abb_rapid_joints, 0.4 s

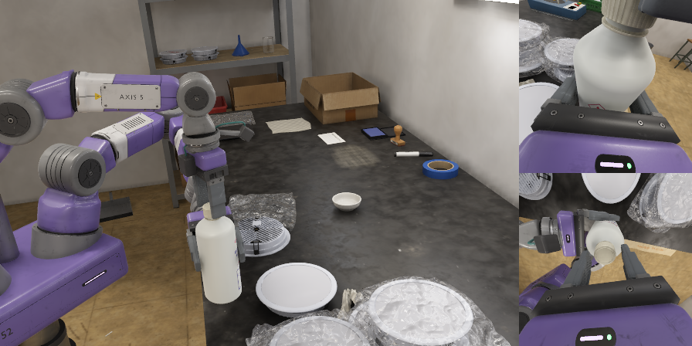R joints -54 59 -13 55 -3 81 159, 413 220 268, 0 0 -100, 93 -38 0, 55. L joints -81 -63 -106 136 8 1 72, 424 212 153, 73 -61 -31, -64 -77 0, 80. Torso joints 214. Camera 1027 -397 699, -57 72 -40, 80 59 -8
T_ROB_R: MoveAbsJ [-54.4,59.2,-12.7,54.7,-2.8,81.4,159.4], vmax, fine, tool0;
T_ROB_R: g_MoveTo 55.0;
T_ROB_L: MoveAbsJ [-81.5,-63.0,-106.2,136.1,8.5,1.1,72.3], vmax, fine, tool0;
T_ROB_L: g_MoveTo 80.1;
Set_torso [213.9];

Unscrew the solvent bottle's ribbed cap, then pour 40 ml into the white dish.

T_ROB_R: MoveAbsJ [-54.4,59.2,-12.7,55.2,-2.8,80.8,159.4], vmax, fine, tool0;
T_ROB_R: g_MoveTo 15.0;
T_ROB_L: MoveAbsJ [-81.4,-62.9,-106.1,136.1,8.5,1.2,72.3], vmax, fine, tool0;
T_ROB_L: g_MoveTo 73.5;
